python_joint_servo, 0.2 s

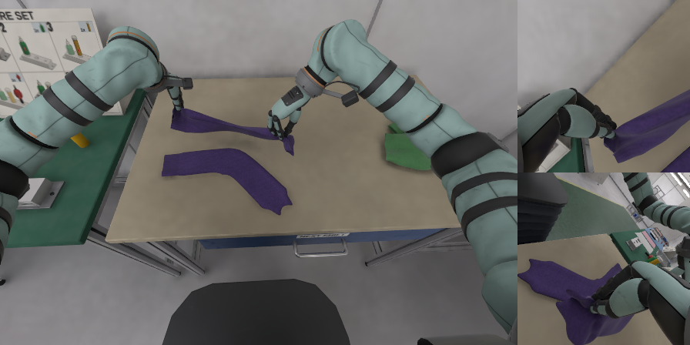R joints 68 42 -40 90 132 -105 -16, 483 -80 269, 0 0 -100, -26 97 0, 0, tips 12 30 106, 18 42 106, 5 42 106. L joints 67 48 -42 97 77 -104 87, 598 183 270, 1 0 -100, -100 -7 -1, 0, tips 11 -34 106, 18 -41 105, 4 -41 107. Torso joints 237. Base. Head -3 49. Camera 135 -4 630, 56 -3 -83, -5 -100 1
right.servo_j([1.186, 0.730, -0.691, 1.573, 2.309, -1.824, -0.283])
right.gripper.move(0.000)
right.move_thumb(0.012, 0.030, 0.106)
right.move_index(0.018, 0.042, 0.106)
right.move_middle(0.005, 0.042, 0.106)
left.servo_j([1.166, 0.846, -0.734, 1.692, 1.344, -1.817, 1.523])
left.gripper.move(0.000)
left.move_thumb(0.011, -0.034, 0.106)
left.move_index(0.018, -0.041, 0.105)
left.move_middle(0.004, -0.041, 0.107)
torso.move(0.237)
base.move(0.000, 0.000, 0.000)
head.move(-0.051, 0.849)

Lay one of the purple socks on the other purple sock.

right.servo_j([1.196, 0.705, -0.697, 1.505, 2.313, -1.839, -0.315])
right.move_thumb(0.016, 0.060, 0.093)
right.move_index(0.016, 0.024, 0.097)
right.move_middle(0.004, 0.033, 0.101)
left.servo_j([1.173, 0.819, -0.740, 1.629, 1.326, -1.787, 1.480])
left.move_thumb(0.016, -0.065, 0.092)
left.move_index(0.015, -0.024, 0.097)
left.move_middle(0.004, -0.030, 0.101)
base.move(-0.013, 0.000, 0.001)
head.move(-0.052, 0.852)
